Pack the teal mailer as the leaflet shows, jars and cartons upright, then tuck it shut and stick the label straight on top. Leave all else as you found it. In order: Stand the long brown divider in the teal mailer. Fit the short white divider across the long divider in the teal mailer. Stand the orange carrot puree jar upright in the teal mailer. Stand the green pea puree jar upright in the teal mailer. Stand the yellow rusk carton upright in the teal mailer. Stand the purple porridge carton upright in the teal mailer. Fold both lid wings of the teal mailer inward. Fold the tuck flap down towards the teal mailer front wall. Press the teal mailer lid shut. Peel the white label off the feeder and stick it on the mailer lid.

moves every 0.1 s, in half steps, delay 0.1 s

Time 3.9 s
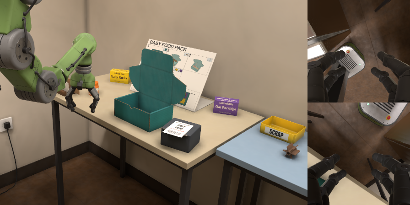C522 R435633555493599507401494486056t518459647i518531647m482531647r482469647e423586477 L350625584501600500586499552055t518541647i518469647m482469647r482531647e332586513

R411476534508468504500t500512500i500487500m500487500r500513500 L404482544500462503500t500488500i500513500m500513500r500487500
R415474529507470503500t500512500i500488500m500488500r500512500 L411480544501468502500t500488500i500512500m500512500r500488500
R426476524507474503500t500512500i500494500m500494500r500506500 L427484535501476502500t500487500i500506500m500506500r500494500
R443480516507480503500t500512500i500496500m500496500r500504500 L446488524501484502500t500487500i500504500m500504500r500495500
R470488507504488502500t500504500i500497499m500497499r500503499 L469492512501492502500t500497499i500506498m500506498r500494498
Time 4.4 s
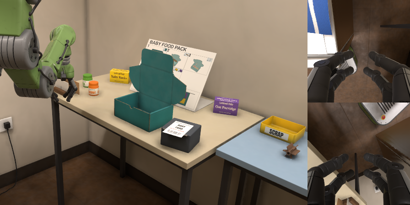C522 R415627563489599510407494463026t518475647i518517647m482517647r482483647e421585481 L330621594501600500569499572025t518524647i518483647m482483647r482518647e330584520

R492494499t500506497i500487495m500487495r500513495 Lt500490496i500517493m500517493r500482493
Rt500502500i500499500m500499500r500501500 Lt500496500i500501500m500501500r500499500
Rt500503499i500498499m500498499r500502499 Lt500492499i500507498m500507498r500494498
R502498499t500508498i500491497m500491497r500508497 Lt500503502i500491503m500492503r500508503
Rt500500501i500504501m500504501r500496501 Lt500501501i500494502r500506502
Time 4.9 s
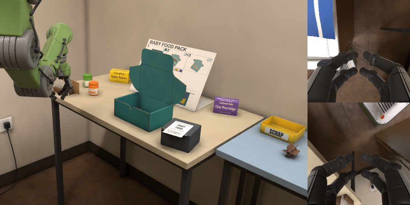C522 R413626563488599511409494460011t518483645i518511645m482511645r482489645e420585482 L327621595501600500568500573007t518514646i518491645m482491645r482509645e330583522

Rt500499501i500501501m500501501r500499501 L502498499
R500498497t500499502i500508503m500508503r500492503
hold
Rr500497501
hold
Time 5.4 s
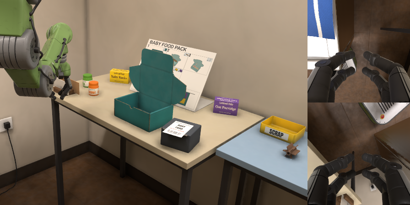C522 R413626563488599511409494460014t518485647i518515647m482515647r482485647e420585482 L328621595501600500568500573015t518516647i518485647m482485646r482515647e330583522

Ri500501500 L500498497
B502500500
B508499500
B518497500
B527495500
B536494500
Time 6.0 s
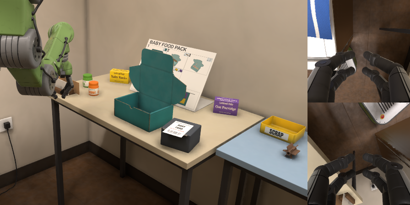C522 R416626568489599512409494460015t518485647i518515647m482515647r482485647e424585488 L331620600501600501568499573015t518516647i518485647m482485646r482515647e334583528

B543493500
B548492500
B552491500
B555491501
B556491501
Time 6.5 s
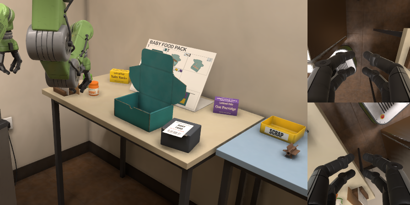C522 R431626591488599511409494460015t518485647i518515647m482515647r482485647e439585510 L346621623501600500568500573015t518516647i518485647m482485646r482515647e349583550

B556491500
B554491500
R500498497 B551492500
L499498496 B545493500
B538494500
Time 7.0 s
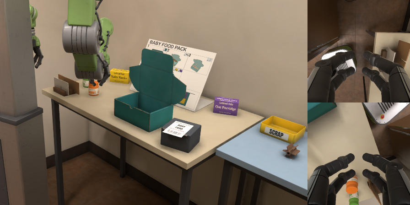C522 R448626616488599511409493460015t518485647i518515647m482515647r482485647e455585533 L362621647500600500568500574015t518516647i518485647m482485646r482515647e364583574

B531495500
B522496500
B514498500
hold
hold
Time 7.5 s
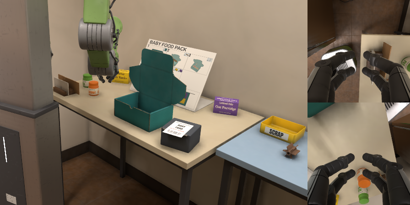C522 R453626624488599511409493459015t518485647i518515647m482515647r482485647e461585542 L368621656500600500568500574015t518516647i518485647m482485646r482515647e370583582

hold
hold
hold
hold
hold
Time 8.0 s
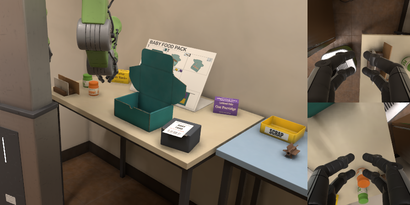C522 R453626624488599511409494459015t518485647i518515647m482515647r482485647e461584543 L368621655501600500568500573015t518516647i518485647m482485646r482515647e370583583

hold
hold
R481500508502496499500
R460504524503492500500
R442508536504486502500
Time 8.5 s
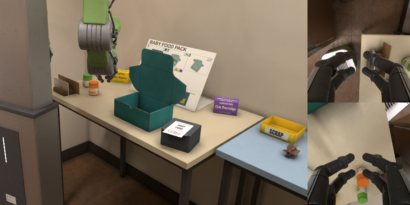C522 R449627627488599511410494457015t518485647i518515647m482515647r482485647e460584545 L368621655501600500568499574015t518516647i518485647m482485646r482515647e370583583

R430510543506482501500
R421508547507476500500
R417506545508474501500
R415508543508472501500
R418510544510474500500
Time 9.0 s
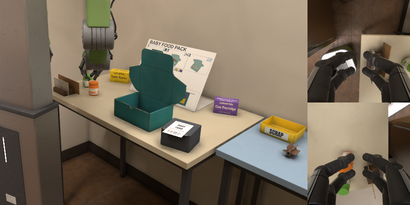C522 R428630640485598514421497438015t518485647i518515647m482515647r482485647e454583557 L368621655501600500568500574015t518516647i518485647m482485646r482515647e370583583

R424514542508478501500
R434518538507482503500
R449518529507486503500
R467516519506492501500
R484510509503496500500
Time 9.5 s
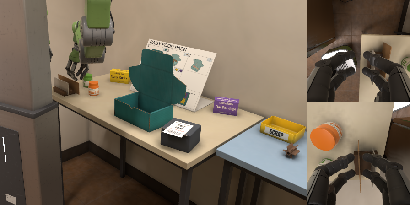C522 R412634649483597516432500427015t518485647i518515647m482515647r482485647e447580566 L368621656501600500568500574015t518516647i518485647m482485646r482515647e370583583

hold
hold
hold
hold
hold
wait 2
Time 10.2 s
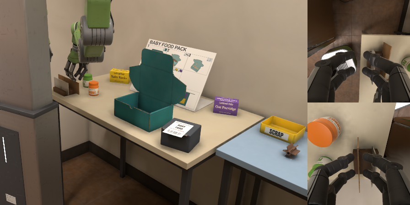C522 R411635650483597516432500426015t518485647i518515647m482515647r482485647e447580566 L368621655501600500568500574015t518516647i518485647m482485646r482515647e370583583

hold
R493504505
R485510513501502502500
R487522512
R493532505
R498532501
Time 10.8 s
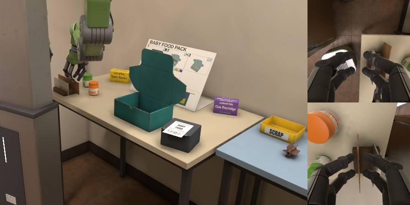C522 R409639652482597517432500427015t518485647i518515647m482515647r482485647e445579569 L368621655501600500568500574015t518516647i518485647m482485646r482515647e370583583

R500524497
R502512496
hold
hold
R500500497t500503500i500497500m500497500r500503500
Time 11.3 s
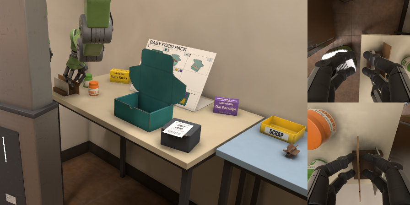C522 R409643652482597517432500427015t518485647i518515647m482515647r482485647e445580569 L368621655501600500568500574015t518516647i518485647m482485646r482515647e370583582

Rt500505500i500495500m500495500r500505500
Rt500505500m500495500r500505500
Rt500505500i500495500m500495500r500505500
Rt500505500i500495500m500495500r500505500
Rt500505500i500495500m500495500r500505500
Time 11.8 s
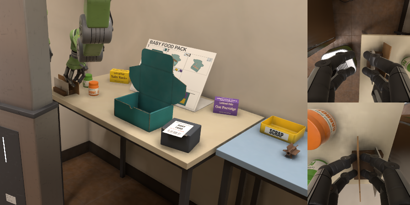C522 R409643652482597517432500427002t518491647i518509647m482509647r482491647e445580569 L368621655501600500568500574015t518516647i518485647m482485646r482515647e370583583

Rt500501500i500495500m500497500r500505500
Rt500503498i500495498m500495497r500505498
Rt500507496i500491495m500490494r500509495
R502498499t500510495i500487493m500486493r500513493
R502480499
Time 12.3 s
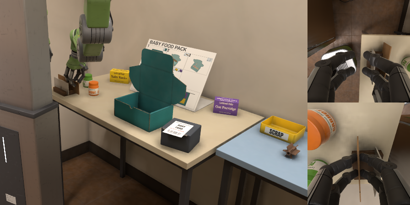C522 R409643652482597517432500427000t518493646i518507646m482508646r482493646e445580569 L368621655501600500568500574015t518516647i518485647m482485646r482515647e370583583

R502460499
R508436497500496500500
R520420493500494500500 L503502498
R546418489500490500500 L509520499
R573430485499488498500 L519538499e505518497
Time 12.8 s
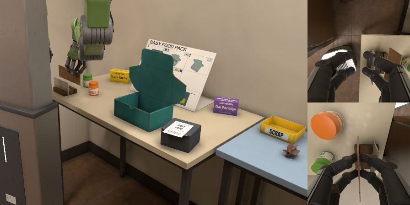C522 R412629652481597517434500425000t518493646i518507646m482507646r482493646e446578568 L368622656501600500568500574015t518516647i518485647m482485646r482515647e370583583

R594448484499486498500 L545540497e510516493
R606466486499484498500 L570530494e513514493
R611482490497482500500 L582518491e515512497
R611492494498482501500 L582514488e515510497
R611498497500482500500 L563518489
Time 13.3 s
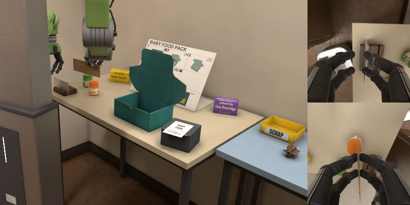C522 R441618649479597513447500415000t518493646i518507646m482507646r482493646e458577566 L386631654500600500568500574015t518516647i518485647m482485646r482515647e373588581

R611498497499484498500 L541520493
R607492495499486498500 L519512496
R597486492502488499500 L505504497
R579484490502492499500
R559488490499494498500
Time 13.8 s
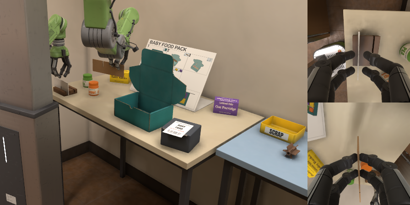C522 R466617648477597511457500410000t518493646i518507646m482507646r482493646e467574566 L391634653500600500568500574015t518516647i518485647m482485646r482515647e374589580

R533492494
R510496497
hold
hold
hold
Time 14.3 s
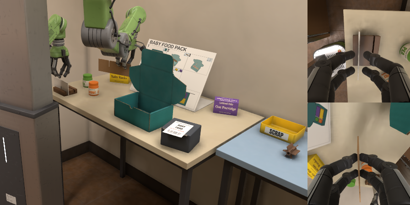C522 R472615647478597510459500409000t518493646i518507646m482507646r482493646e470573567 L391634653501600500568500574015t518516647i518485647m482485646r482515647e374589580

hold
hold
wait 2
L502510496
L505522494501500502500
L505530494
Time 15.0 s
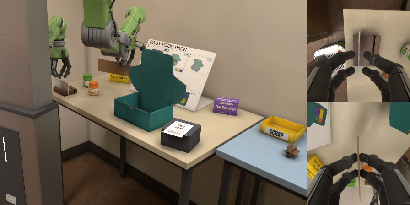C522 R471615647478597510459500409000t518493646i518507646m482507646r482493646e470573567 L392636653500600500568500574015t518516647i518485647m482485646r482515647e374590579

L504534495
L502530496500500500500
L500522497
L500510497
hold
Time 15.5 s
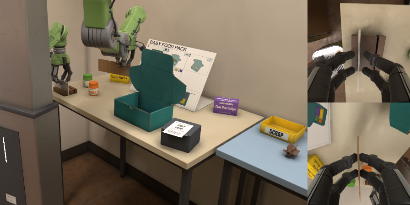C522 R471615647478597510459500409000t518493646i518507646m482507646r482493646e470573567 L392643652500600500568500573015t518516647i518485647m482485646r482515647e374592578

hold
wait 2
R483490480 L499500498t500495500i500505500m500504500r500495500
R465486461 L499502498
R442494446 Lt500494500i500505500m500505500r500495500
R426504442 Lt500494500i500506500m500505500r500494500
